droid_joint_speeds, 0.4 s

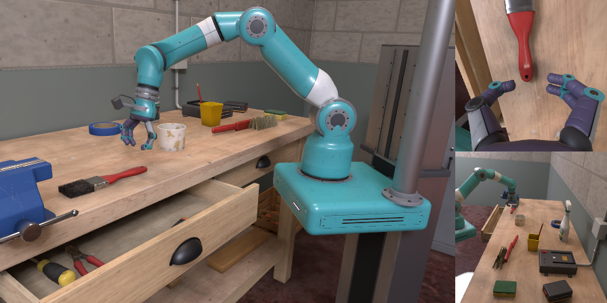R joints 10 39 78 -2 64 14, 561 -39 945, 20 18 -96, 65 -76 -1, 42, tips 0 -29 108, 10 28 109, -10 28 110. Torso joints 529. Camera 478 843 1214, -16 -94 -30, -99 16 4

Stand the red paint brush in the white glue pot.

[-0.16, 0.11, -0.09, -0.09, -0.01, 0.15, 0.60, 0.000, 0.000, 0.000, 0.000, 0.000, 0.000, 0.000, 0.000, 0.000, 0.000]
